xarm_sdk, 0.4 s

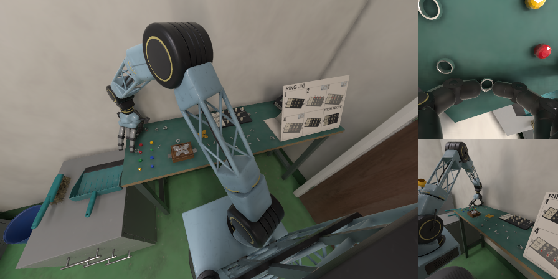R 678 384 4, -1 12 -99, -87 49 7, 15, tips 0 -23 157, 30 114 166, 0 16 160, -30 114 165. Camera 12 176 624, 60 -22 -77, -35 -94 0
arm.set_servo_cartesian([678.0, 384.4, 3.7, 176.2, 5.5, -120.0])
arm.set_gripper_position(85)
arm.move_thumb(0.0, -22.5, 156.5)
arm.move_index(30.3, 114.1, 165.5)
arm.move_middle(0.0, 16.0, 159.8)
arm.move_ring(-30.3, 113.9, 165.1)

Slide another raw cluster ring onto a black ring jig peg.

arm.set_servo_cartesian([677.2, 379.3, 27.5, 176.0, 5.4, -120.3])
arm.set_gripper_position(0)
arm.move_thumb(0.0, -21.1, 156.7)
arm.move_index(30.3, 111.3, 167.6)
arm.move_middle(0.0, 12.9, 158.7)
arm.move_ring(-30.3, 111.2, 167.2)
